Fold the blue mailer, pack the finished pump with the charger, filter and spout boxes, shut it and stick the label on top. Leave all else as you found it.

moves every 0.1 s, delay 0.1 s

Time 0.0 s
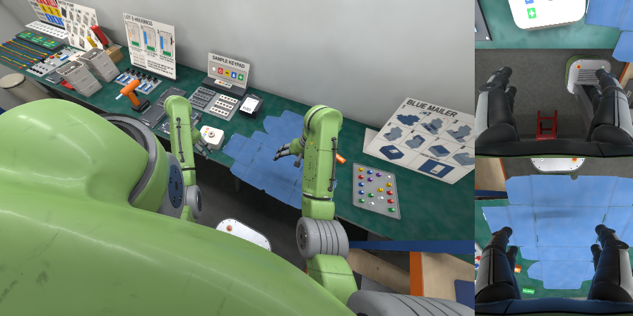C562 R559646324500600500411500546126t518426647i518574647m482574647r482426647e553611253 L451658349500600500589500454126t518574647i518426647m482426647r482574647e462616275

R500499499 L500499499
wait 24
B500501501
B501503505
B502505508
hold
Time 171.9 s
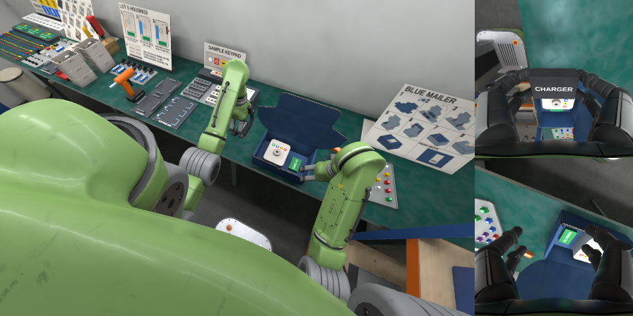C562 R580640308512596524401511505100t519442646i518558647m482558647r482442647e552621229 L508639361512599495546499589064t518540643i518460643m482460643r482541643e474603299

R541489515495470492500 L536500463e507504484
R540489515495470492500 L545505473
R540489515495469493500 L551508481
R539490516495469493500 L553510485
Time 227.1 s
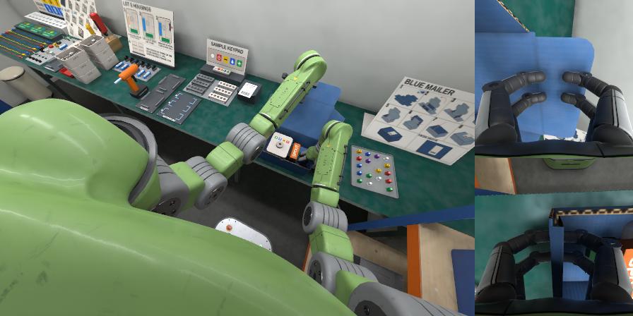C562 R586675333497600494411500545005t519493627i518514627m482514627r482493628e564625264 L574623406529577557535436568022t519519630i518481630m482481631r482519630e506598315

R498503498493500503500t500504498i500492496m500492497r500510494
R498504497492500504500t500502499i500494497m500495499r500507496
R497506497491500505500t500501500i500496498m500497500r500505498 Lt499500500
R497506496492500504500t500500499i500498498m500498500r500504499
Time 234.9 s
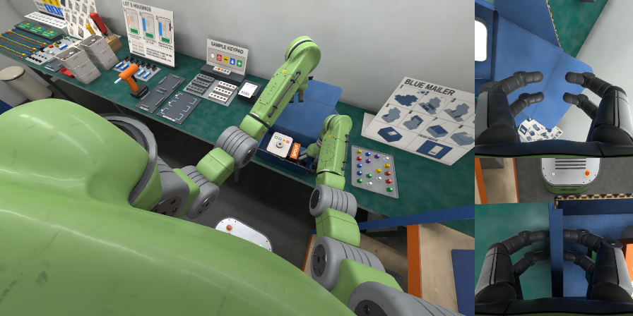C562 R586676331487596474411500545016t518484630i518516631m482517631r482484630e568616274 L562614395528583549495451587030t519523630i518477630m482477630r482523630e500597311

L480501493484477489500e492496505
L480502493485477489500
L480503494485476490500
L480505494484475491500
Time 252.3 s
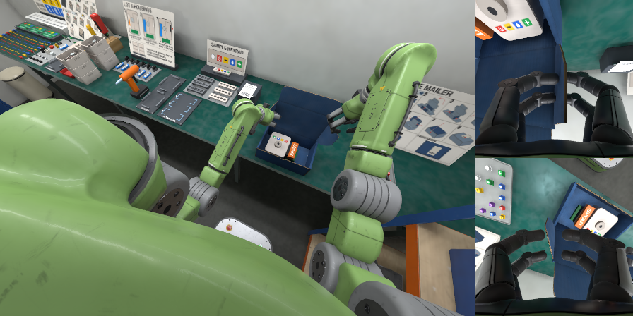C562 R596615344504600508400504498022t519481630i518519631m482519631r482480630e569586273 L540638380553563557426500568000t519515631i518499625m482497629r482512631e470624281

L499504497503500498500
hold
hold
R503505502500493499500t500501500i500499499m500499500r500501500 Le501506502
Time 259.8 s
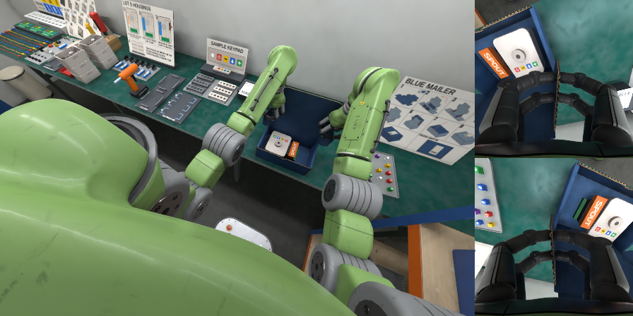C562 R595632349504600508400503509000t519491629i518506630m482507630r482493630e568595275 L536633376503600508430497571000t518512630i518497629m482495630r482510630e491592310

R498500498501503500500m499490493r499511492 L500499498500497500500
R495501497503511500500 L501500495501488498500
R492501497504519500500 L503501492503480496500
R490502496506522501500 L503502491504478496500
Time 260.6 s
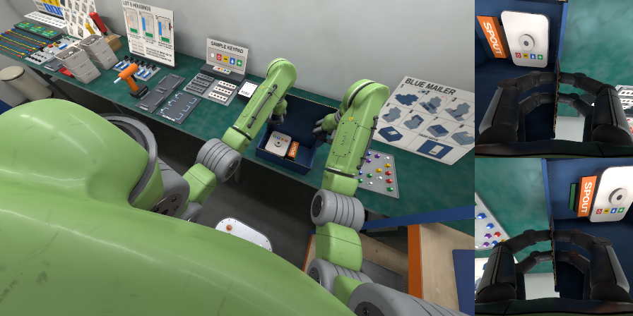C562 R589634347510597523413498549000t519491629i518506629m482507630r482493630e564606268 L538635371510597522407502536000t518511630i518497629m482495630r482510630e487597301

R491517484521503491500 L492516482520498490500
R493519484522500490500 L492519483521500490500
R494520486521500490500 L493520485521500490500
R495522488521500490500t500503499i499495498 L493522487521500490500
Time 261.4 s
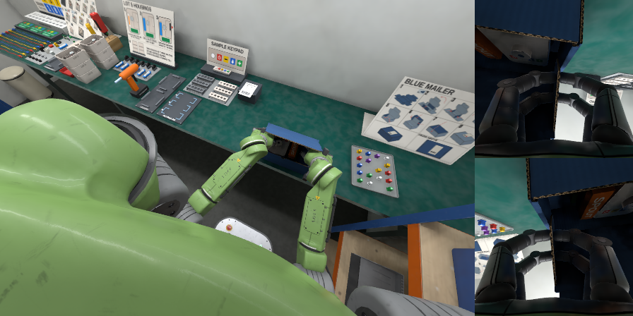C562 R585649338534561572413490549000t519491629i518506630m482508629r482493630e550636224 L534650362533561572407510535000t518512630i518497629m482495630r482510630e460624266

R500502499503500499500 L499503499502500499500
R501494502495500502500 L500495502494500503500
R502489504490500504500 L501489503489500505500
R502488505489500505500 L502488504488500505500r500491495
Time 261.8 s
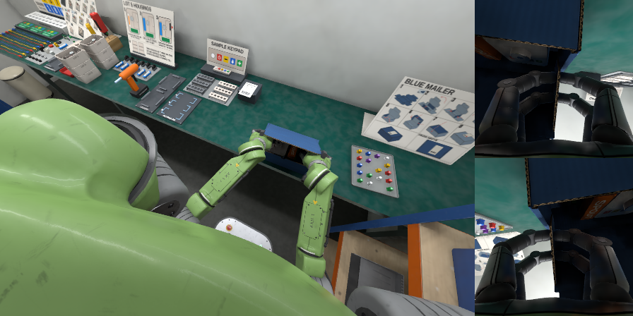C562 R585649338534561572413491549000t519491629i518506630m482508630r482493630e550637220 L534649362533562571407509535000t518512630i518497629m482495630r482510630e457625264

R502490504490500505500 L502490504490500505500
R501494502 L501494502
hold
hold
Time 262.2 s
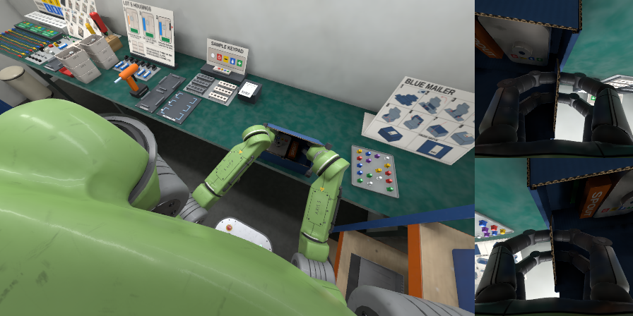C562 R585646339530570564414491550000t519491629i518506630m482508630r482493630e552635230 L534646362530571564407508535000t518512630i518497629m482495630r482510630e463621269

hold
hold
L500500500
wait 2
Rt500502499i500496498m500493495r500507495 Lt500497498i500505497m500507496r500494498
Rt500501500i500499500m500498499r500502499 Lt500499499i500501499m500502499r500498499
Rt500499500i500501500m500501500r500499500 Lt500501500i500499500m500499500r500501500
Rt500498500i500502500m500502500r500498500 Lt500501500i500498500m500498500
Rt500498500i500502500m500502500r500498500 Lt500502500i500498500m500498500r500502500
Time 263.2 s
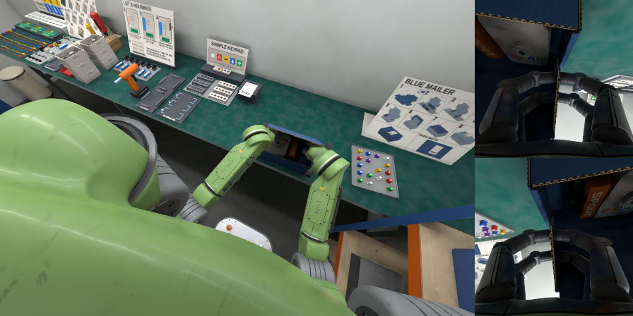C562 R585646339530570564414491550000t519490630i518506630m482508630r482492630e552635231 L534646363530571564406508534000t518512630i518496629m482495630r482510630e463621269

Rt500498500i500503500m500503500r500497500 Lt500503500i500497500m500497500r500503500
Rt500493501i500509500m500507500r500492500 L500499500t500507501i500490501m500491500r500507500
Rt500490502i500511500m500508500r500491500 Lt500509501i500487501m500489500r500508500
Rt500490502i500509501m500507501 Lt500508501i500489501r500505500
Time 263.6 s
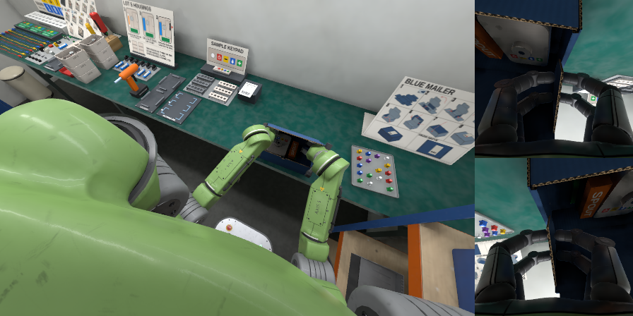C562 R585646339530570564414491550008t519486630i518510630m482512630r482488630e552635230 L534646363530571564406508534008t518517631i518492629m482491630r482514630e463621269

Rt499496500 Lt500502499
Rt499502499 Lt500497499
hold
Lt500497500m500499500
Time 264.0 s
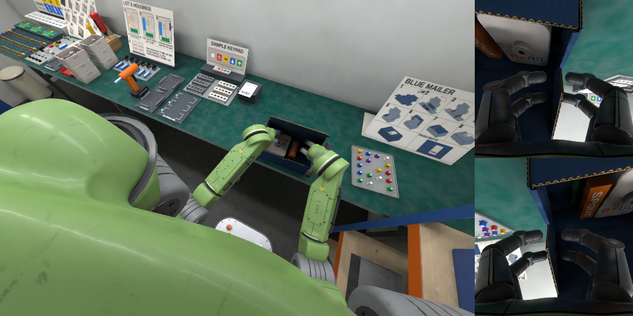C562 R585646339530570564414491550024t518478631i518518631m482519631r482482630e552635230 L534646363530571564406508534024t518522630i518482630m482482630r482519630e463621269

hold
hold
hold
R493491486502500499500 L494491486502500499500
R488483472504500498500 L488482473504501499500
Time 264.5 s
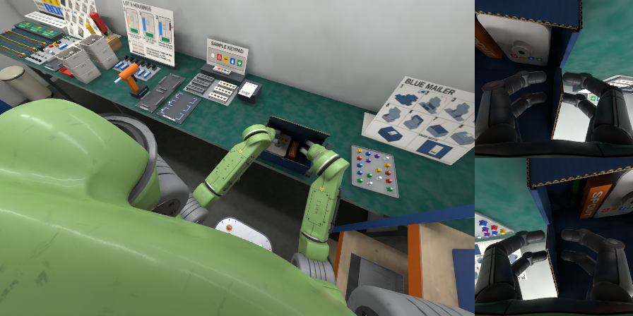C562 R585646339530570564414491550022t518481630i518519631m482519631r482481630e552635230 L534646363530571564406508534022t518519630i518481630m482481630r482519630e463621269

R494477461502498498500 L484473466506505502500e475499478
R506476456496497499500e494491477 L484468466507509507500e479504484
R520479459490496500500e497493491 L488467475506515514500e492505495
R527485467486495501500e500497504 L493470486505519520500e504499504
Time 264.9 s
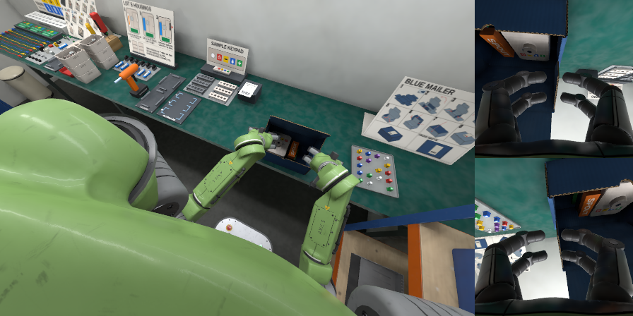C562 R584637324530569566412493548022t518481630i518519631m482519631r482481630e549633219 L529636350532566567409502542022t518519630i518481630m482481630r482519630e454622261

R515495483488496501500 L495472491505521522500
R496505501493497500500 L496472492505522522500e514496512
R477515515499499498500 L498473493504522522500e519497516
R465519524503500497500 L502472495505522522500
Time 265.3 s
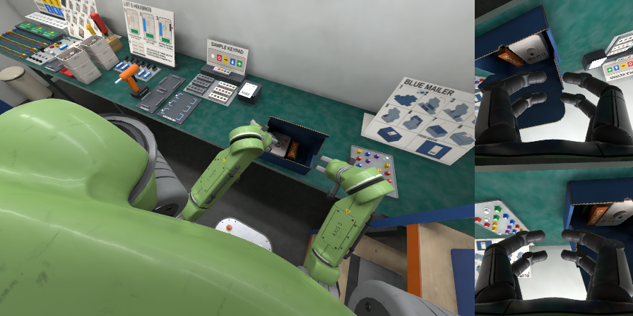C562 R589635315526578557409499542022t518481630i518519631m482519631r482481630e549631222 L525623344531571563430472566022t518519630i518481630m482481630r482519630e456621263

R461521528506500497500 L509474499505522521500
R463521528507500497500 L515477503505522520500
R469518523506499498500e500504499 L521480507505523520500e532490524
R478513516504499499500 L525481509506524519500e534491525
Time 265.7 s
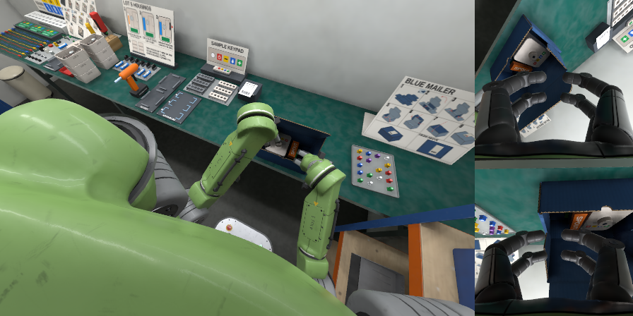C562 R574643327530573562410501543022t518481630i518519631m482519631r482481630e550635222 L529612344528576559468450580022t518519630i518481630m482481630r482519630e467615272

R489506508 L527481509506524518500e532487523
R496501502 L526481508505523518500
L523483507505521516500
L519486505505517513500
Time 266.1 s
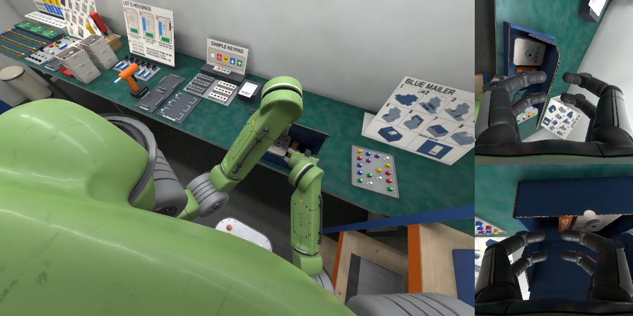C562 R567647332530571564409500543022t518481630i518519631m482519631r482481630e550636222 L540604348526579555514440579022t518519630i518481630m482481630r482519630e481610281

L510491503503510507500
hold
Re500495496
hold
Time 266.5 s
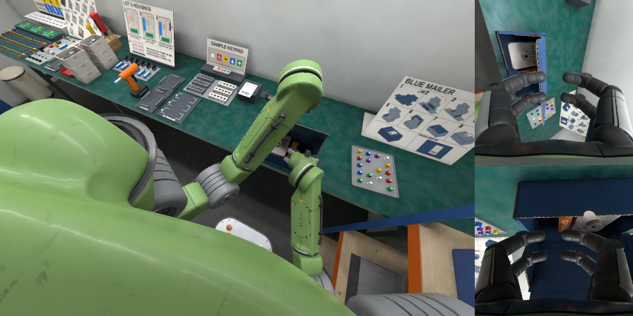C562 R567647332530571564409500542022t518481630i518519631m482519631r482481630e550636221 L546601350525580554534440573022t518519630i518481630m482481630r482519630e486606285

L499499499500500500500
hold
hold
hold
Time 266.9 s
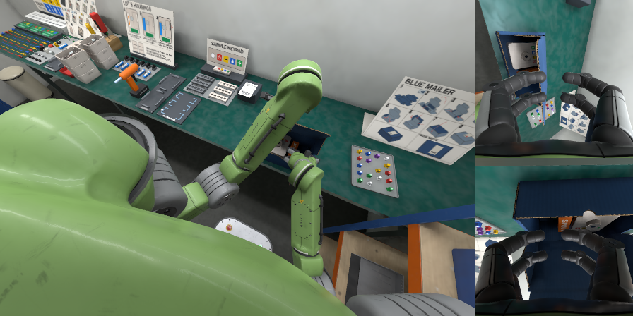C562 R567647332530571564409500542022t518481630i518519631m482519631r482481630e550635221 L546601350525580554534440573022t518519630i518481630m482481630r482519630e486606285

hold
R504506508t500506500i500495500m500495500r500504501 L498510495504500498500t500495500i500504500m500505500r500495500
R508512516 L497520492507500497500
R508515517i500495500m500495500r500505500 L497522493507500497500i500504500
R507516515t500503500i500495500m500495500r500505500 L497517494506500497500t500497500i500504500m500505500r500495500
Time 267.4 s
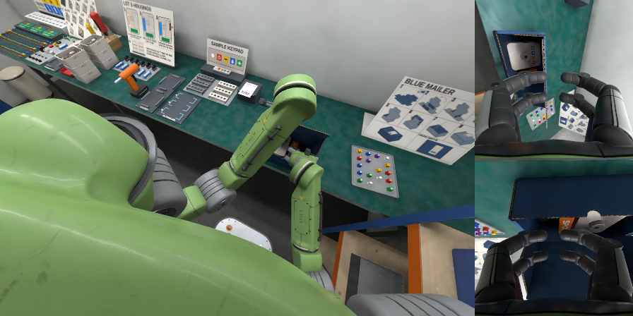C562 R569650335530571564409500542015t518485630i518516631m482516631r482484631e550635224 L545605349527577558533436569016t518516630i518484630m482484630r482516630e483612282

R504514509t500502500i500495500m500495500r500505500 L498509496t500497500i500504500m500505500r500495500
R502511503t500503500i500495500m500495500r500505500 Li500504500r500495500
R501509500t500503500i500495500m500495500r500505500 Lt500497500i500504500m500505500r500495500
R500509500t500504500i500495500m500495500r500505500 Lt500496500i500504500m500505500r500495500
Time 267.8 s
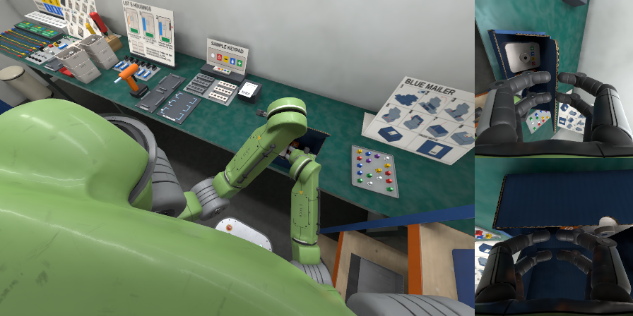C562 R571656340530571564409500542006t518488631i518510631m482510631r482489631e550637226 L545609347529573562531431566008t518512630i518488630m482489630r482510630e480617279

R500506500t500504500i500495500m500495500r500505500 Lt500496500i500504500m500505500r500495500
Rt500504500 Lt500496500i500504500m500504500
Rt500504500 Lt500496500i500504501
R499499499t500502498i500496497m500495497r500505497 Lt500500499i500501500m500502499r500498499
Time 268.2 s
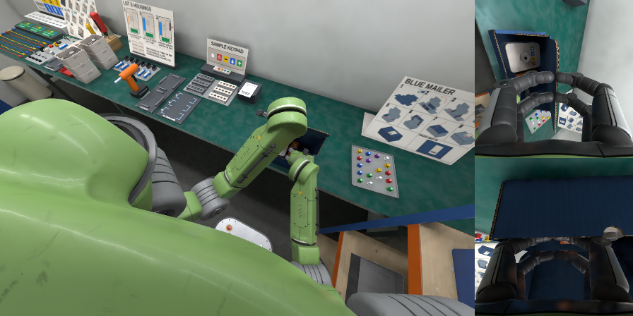C562 R572659340530571564409500542000t518492631i518506631m482506632r482493632e550637226 L545609347529573562531431566000t518508631i518493630m482493631r482506631e480617279

Ri500495497m500494497 L500500499t500496497i500507496m500508495r500491495
Rt500502498r500506497 L501503502t500498498i500503497m500505497r500494497
L502506505i500503498m500505497
L499509501501500500500i500502499m500505498
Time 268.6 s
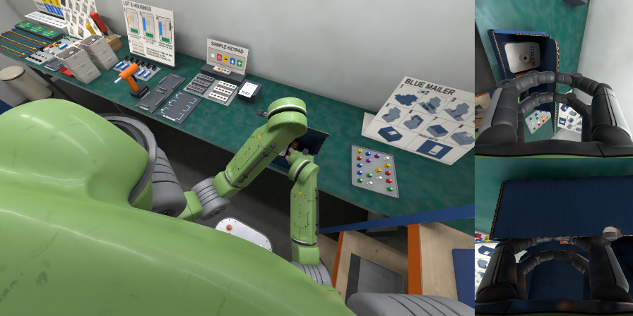C562 R572659340530571564409500542000t518493630i518505631m482506631r482494631e550637226 L545610348529573562531431566000t518507630i518494630m482494631r482505630e480617279

Rm500496497r500505497 L497513496503500499500t500495498i500508496m500510495r500491496
Rt500505497i500491495m500491494r500509494 L496516493504500499500t500492495i500514491m500516490r500485491
Rt500507496i500489493m500488492r500512492 L496517492504500499500t500490494i500515490m500518488r500483490
Rt500505497i500492495m500491495r500509495 L496517493504500498500m500517489
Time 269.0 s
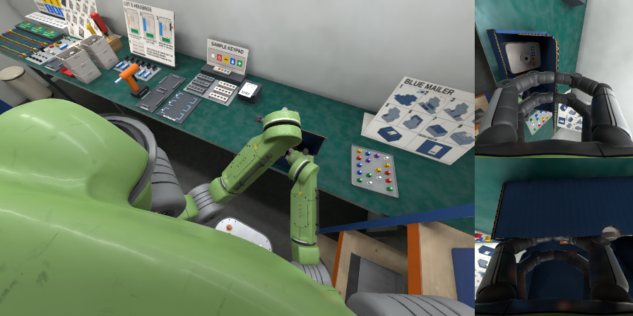C562 R572659341530570564409500542000t518493630i518504631m482505631r482494631e550637227 L544613346531569566530427562000t518506629i518495630m482494630r482505629e476621277

L496517493504500498500
L497519494503499499500
L497520497502499500500
Ri500491495m500490494r500510494 L499521500503500499500
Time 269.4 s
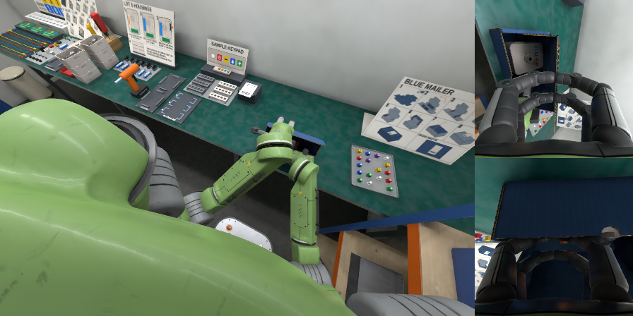C562 R572659341530570564409500542000t518493630i518504631m482505631r482494631e551637227 L542619342532564570527423558000t518506629i518495630m482494630r482505629e469626272

Rt501506496i500490494m500488493r500512493 L500524503505500498500
Rt501505497i500491495m500490494r500510494 L502522504505500498500
Ri500492495m500491495r500509495 L502522503504500498500
Rt500505497 L502522504
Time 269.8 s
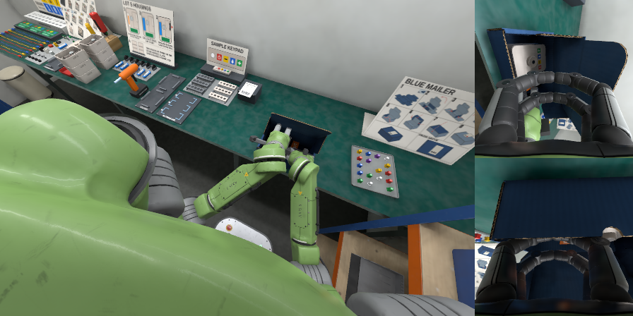C562 R572659340530571564409500542000t519493630i518504631m482505631r482494631e550637226 L542628343534559574525419553000t518506629i518494630m482494630r482504630e462629268

L502521506
L504520509
L505519511
L506517512t500495497i500510494m500511493r500489494
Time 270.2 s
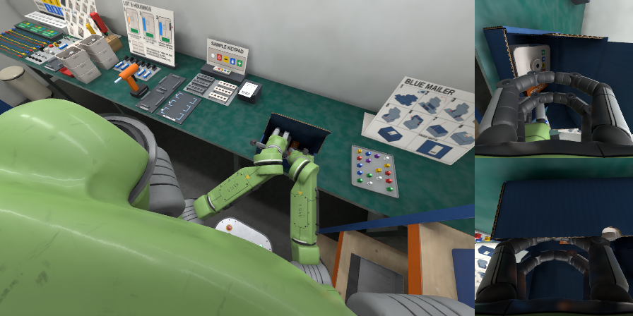C562 R572659340530571564409500542000t519493630i518504631m482505631r482494631e550637226 L544638347534558574524418552000t518506629i518494630m482494630r482504630e460632267

L505513512t500499499i500503498m500505497r500496497
L503506507t500501500i500501499m500503498r500498499
Lm500503498
Li500501499m500503498r500498498
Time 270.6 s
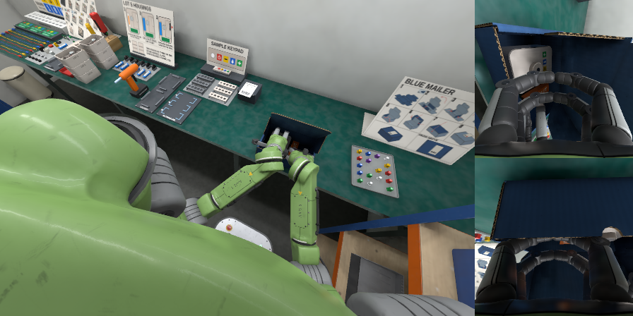C562 R572659340530571564409500542000t519493630i518504631m482505631r482494631e550637226 L546643351534558574524418552000t518507630i518494630m482493631r482505631e462633268

Lm500503498
L499498498m500502498r500498498
L494490490t500502500i500498500m500498499r500502499
L488479481499501501500t500508501i500491500m500490500r500510500
L485469478497501501500t500512502i500487501m500486500r500515501
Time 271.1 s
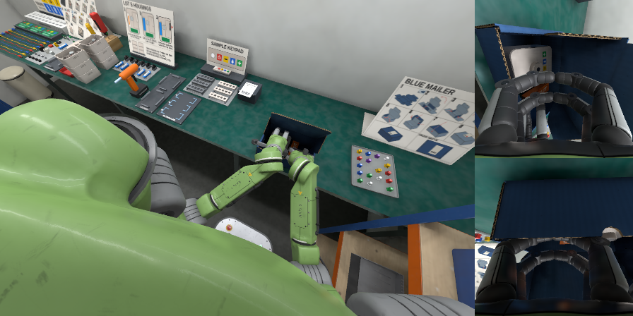C562 R572659340530571564409500542000t519493630i518504631m482505631r482494631e550637226 L545641349534557574524418552000t518508630i518494630m482493630r482506630e461632267

L487463479496501502500t500510501
L491459484495501503500
L495456490493500503500m500498500r500502500
L501455501492500504500
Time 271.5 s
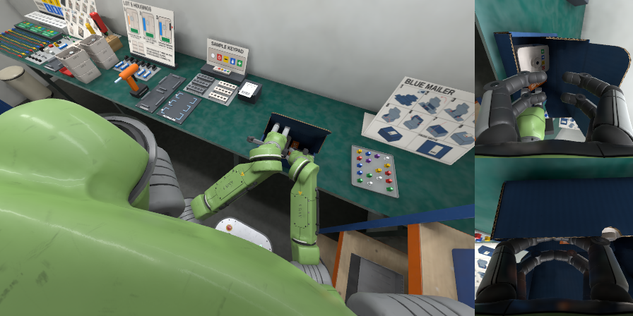C562 R572659340530571564409500542000t519493630i518504631m482505631r482494631e550637226 L540626341534562571527422556022t518519631i518481631m482480630r482520631e461628267

L506458511493500504500t500499500
L508466515494500503500r500499500
L507476514495500503500m500501501
L503486508m500502500r500499500
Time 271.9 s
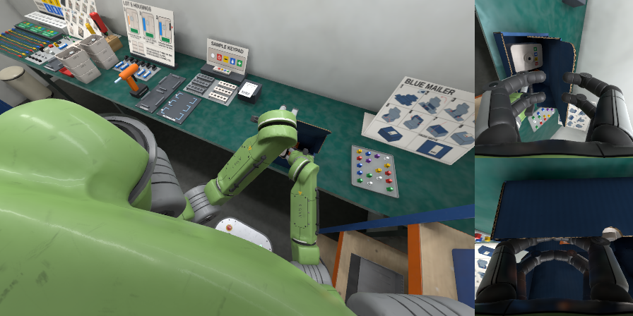C562 R572659340530571564409500542000t519493630i518504631m482505631r482494631e550637226 L542609344531571563531429564022t518519631i518481631m482479630r482520631e475618276

hold
Lm500501500
L500499499
hold
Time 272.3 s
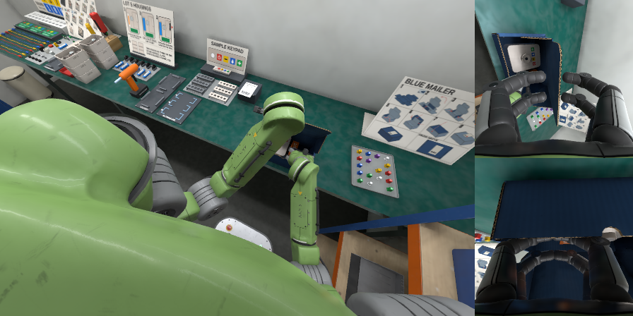C562 R572659340530571564409500542000t519493630i518504631m482505631r482494631e550637226 L542606346530573562532431565022t518519631i518481631m482481631r482519631e479615279

L501500501
L504502509498500500500
L508504517497500501500
L507508516497500502500
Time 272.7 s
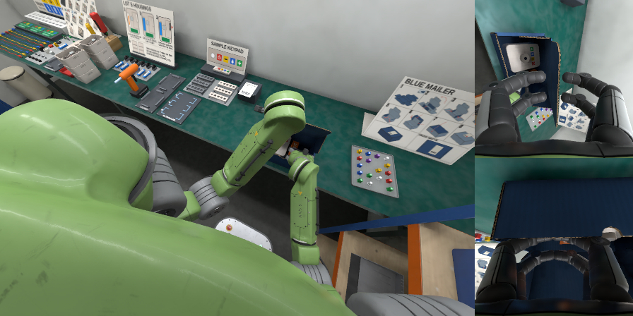C562 R572659340530571564409500542000t519493630i518504631m482505631r482494631e550637226 L544606348530573561532432566022t518519631i518481631m482481631r482519631e480615280

L505511510
L503512506499500500500
L502510504499500500500
L501506502
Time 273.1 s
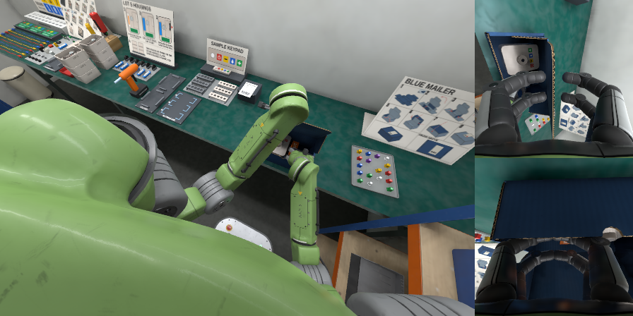C562 R571659340530571564409500542000t519493630i518504631m482505631r482494631e550637226 L546611354528576558534435568022t518519631i518481631m482481631r482519631e482614283

hold
L499499499500500500500
hold
hold
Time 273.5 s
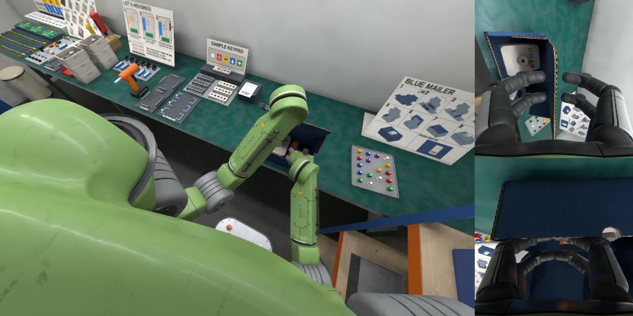C562 R572659340530571564409500542000t519493630i518504631m482505631r482494631e550637226 L547613355528577558534436569022t518519631i518481631m482481631r482519631e482615283

Lt500497500i500503500m500503500r500497500
Lt500495500i500505500m500505500r500495500
Li500505500m500505500r500495500
Lt500496500i500505500m500505500r500495500
Lt500497500i500505500m500505500r500495500
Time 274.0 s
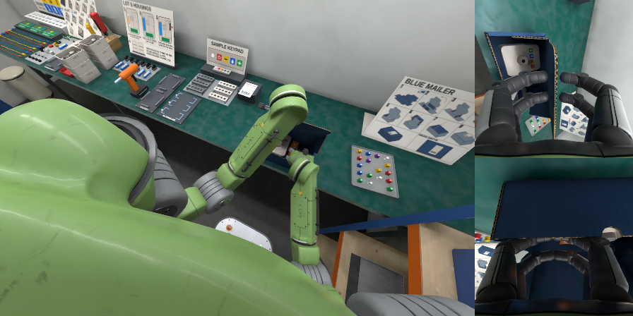C562 R572659340530571564409500542000t519493630i518504631m482505631r482494631e550637226 L546613355528577558534436569014t518515631i518484631m482485631r482516631e482615283

Lt500497500i500505500m500505500r500495500
Lt500497500i500505500m500505500r500495500
Lt500496500i500505500m500505500r500495500
Lt501496500i500506500m500505500r500495500
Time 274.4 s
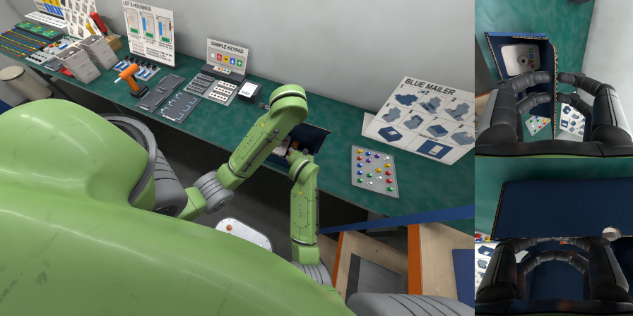C562 R572659340530571564409500542000t519493630i518504631m482505631r482494631e550637226 L546613355528577558534436569005t518511631i518490631m482490631r482510631e482615283

Lt501496500i500501500m500502500r500500499
Lt500500499i500502499m500502499r500498499
Lt500498497i500506496m500505496r500494496
Lt500495496i500510494m500509494r500489494
Lt500493495i500511493m500511493r500488493
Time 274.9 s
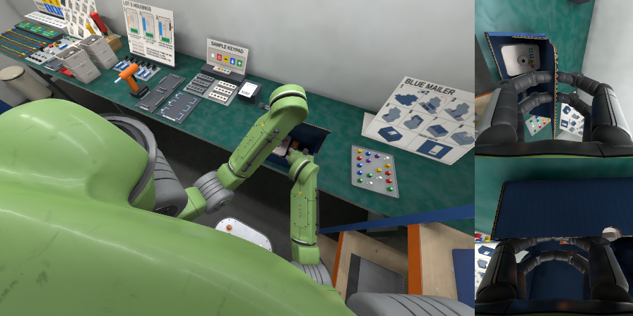C562 R572659340530571564409500542000t519493630i518504631m482505631r482494631e550637226 L546613355528577558534436569000t518509631i518492631m482493631r482509631e482615283

Lt500494496
hold
hold
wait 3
L499498499
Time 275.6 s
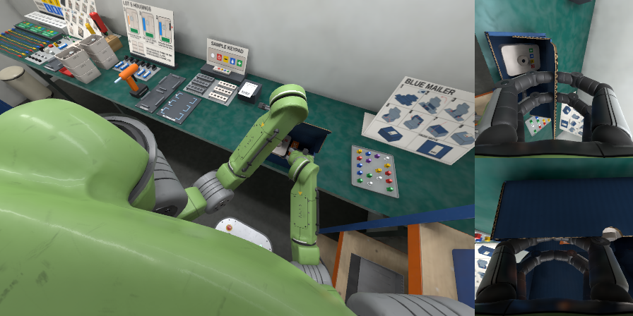C562 R571659340530571564409500542000t519493630i518504631m482505631r482494631e550637226 L546613355528577558534436569000t519508630i518493631m482493631r482508631e482615283

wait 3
Re500499500 L497503494506500497500e492515492
L494508489512500494500
L493510487514500494500
L494511489515500493500
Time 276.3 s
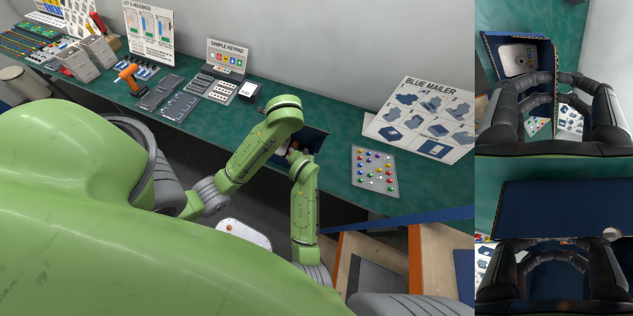C562 R571659340530571564409500542000t519493630i518504631m482505631r482494631e550636226 L545613353531571564530429564000t519508630i518493631m482493631r482508631e478620279

L495512491516500493500
L496514493516500493500
L496516495515500493500
L497518496514500494500
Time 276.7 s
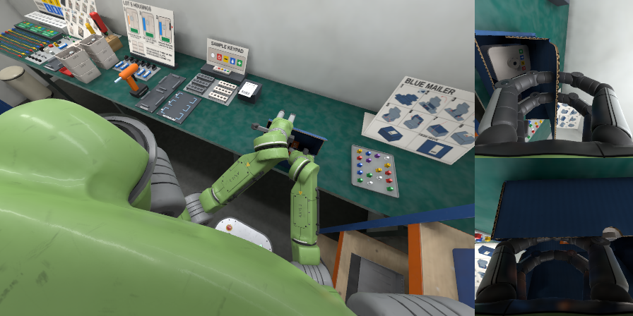C562 R572658340530571564409500542000t519493630i518504631m482505631r482494631e550636227 L544617349537551578522414546000t519509630i518493630m482494630r482509631e465629270

L498519499513500495500
L499520501511500495500
L500521503509500496500m500509495
Ri500491495m500490494r500510494 L501521504507500497500
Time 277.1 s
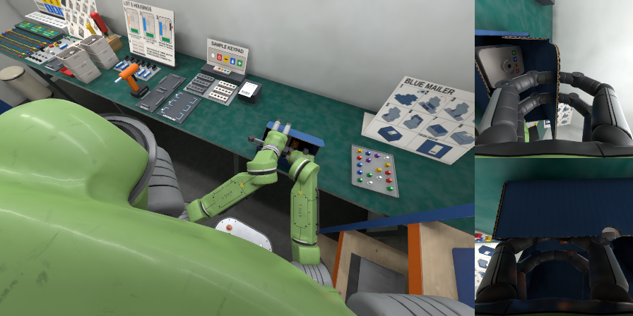C562 R572658341530570564409500542000t519493630i518504631m482505631r482494631e551636227 L543622348541532585514405529000t519509630i518494630m482494629r482509630e454633265

Rt500506496i500490494m500488493r500512493 L502521506505500498500
Rt500508496i500488493m500487492r500513492 L503520506504500499500
Rt500509494i500487491m500485490r500515490 L503516506
Ri500485490m500484489r500516489
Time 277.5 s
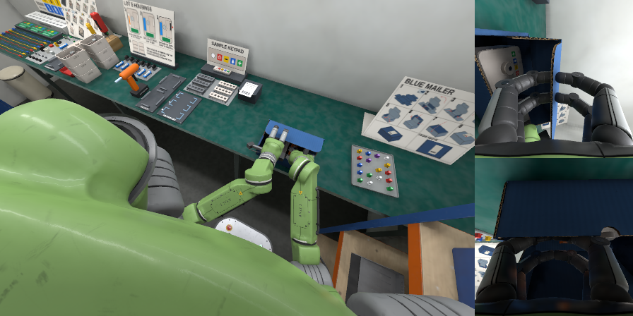C562 R572658341530570564409500542000t519493630i518504631m482505631r482494631e551636227 L543628348542522588510403520000t519509629i518493630m482493630r482509630e449635263

Rt500510493i500484488m500482488r500517488
Lt500494498i501511493m501511493
hold
L502506505
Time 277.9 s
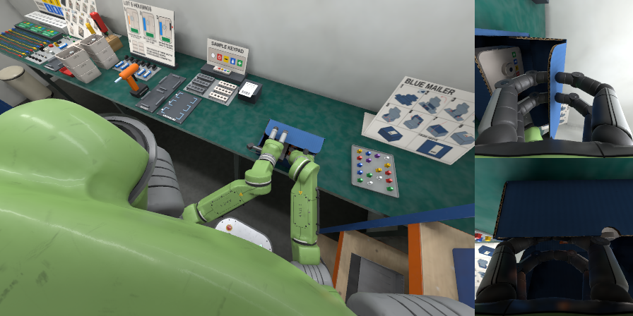C562 R572658341530571564409500542000t519493630i518504631m482505631r482494631e551636227 L543629348542521588510402519000t519509629i518492631m482492631r482509630e449635263

L504507508499501501500
L505508511
L506509512498501501500
L506510512t500495499i501513492m501513492r501488495
